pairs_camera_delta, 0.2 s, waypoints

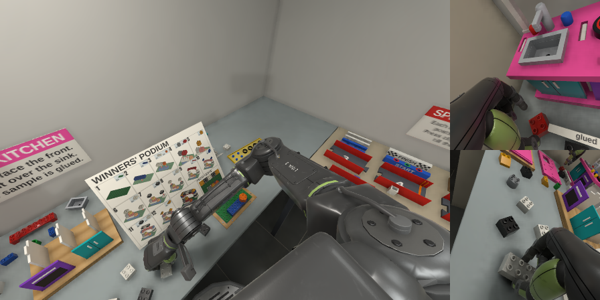R -193 367 537, 0 72 70, -94 25 -25, 13, tips 15 27 124, 16 67 125, 7 44 64, -10 41 57, -21 40 52. L -820 477 373, -1 71 70, 100 5 -4, 27, tips 15 -18 124, 15 -76 125, 6 -44 74, -10 -40 66, -22 -39 60. Base. Camera 1440, 0 -72 -70

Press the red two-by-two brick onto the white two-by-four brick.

R: position x=+0 y=-18 z=-16 rotation rx=+0.5 ry=+1.1 rz=+1.0 grip=-13 thumb thumb_x=+4 thumb_y=+37 thumb_z=-16 index index_x=+6 index_y=-36 index_z=-17 middle middle_x=+0 middle_y=+1 middle_z=-1 ring ring_x=-1 ring_y=+1 ring_z=-1 little little_x=+0 little_y=+0 little_z=-1 | L: position x=-1 y=+17 z=+17 grip=-14 thumb thumb_x=+1 thumb_y=-7 thumb_z=+0 index index_x=+0 index_y=+7 index_z=-1 middle middle_x=+0 middle_y=+0 middle_z=+0 ring ring_x=+0 ring_y=+0 ring_z=-1 little little_x=+1 little_y=+0 little_z=-1 | base forward=+0 left=+0 turn_left=+0.0
